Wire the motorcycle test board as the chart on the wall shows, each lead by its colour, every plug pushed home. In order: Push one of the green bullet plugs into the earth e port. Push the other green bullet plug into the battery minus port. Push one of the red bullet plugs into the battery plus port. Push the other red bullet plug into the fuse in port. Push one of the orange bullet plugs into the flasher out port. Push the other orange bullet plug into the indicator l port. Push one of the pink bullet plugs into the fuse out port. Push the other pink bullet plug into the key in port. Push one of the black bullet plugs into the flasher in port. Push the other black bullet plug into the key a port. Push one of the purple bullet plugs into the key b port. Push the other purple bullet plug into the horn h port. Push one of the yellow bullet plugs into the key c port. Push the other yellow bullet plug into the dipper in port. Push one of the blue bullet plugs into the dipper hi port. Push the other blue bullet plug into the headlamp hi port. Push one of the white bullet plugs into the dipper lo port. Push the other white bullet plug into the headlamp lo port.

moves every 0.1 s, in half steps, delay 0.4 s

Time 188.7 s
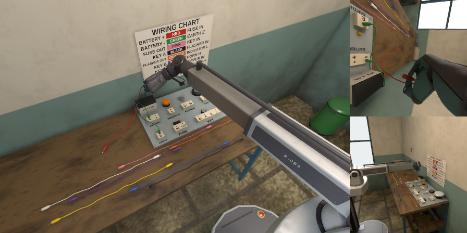C550 R461651425435565540448500415000t516537604i519558604m507532570r492529564l483531556e520615411

R501530501e500532500
R501542501e497544500
R501550501e500550500
R501552501e500552500
R501550501e500550500
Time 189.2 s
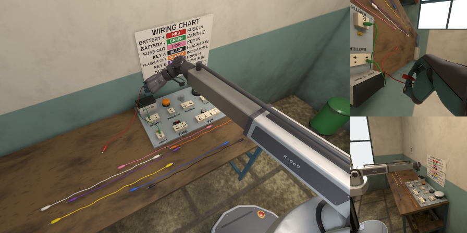C550 R461653425435565540448500415000t516537604i519558603m507532570r492529564l483531556e520617411

R503542500e500542500
R503534500e500536500
R503538503e500540500
R501544501e499544501
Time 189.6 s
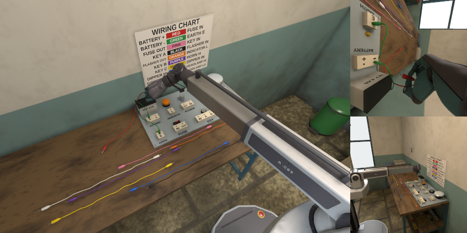C550 R461664426435565540448500415000t516537604i519558604m507532570r492529564l483531556e520627411

R501540501e497540500
R501536501e497536500
R501532501e499534501
R501536501e500538500
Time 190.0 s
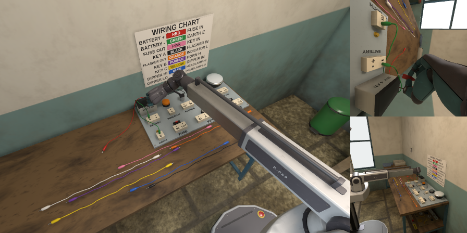C550 R461673425435565540448500415000t516537604i519558604m507532570r492529564l483531556e520636411

R503540500e500542500
R501536501e500538500
R501524501e500526500
R501512501e501514501
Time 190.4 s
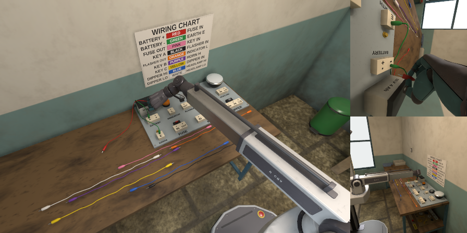C550 R461681426435565540448500415000t516537604i519558604m507532570r492529564l483531556e520645411

hold
hold
hold
hold
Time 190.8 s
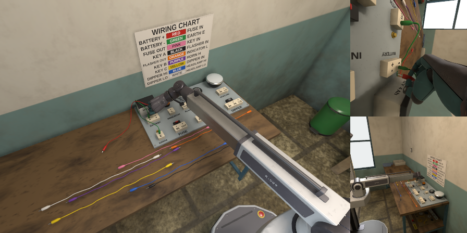C550 R461688426435565540448500415000t516537604i519558604m507532570r492529564l483531556e520652411

R501506501492500503500
R500512503484500507500
R500514506482500510500
R500512503484500510500
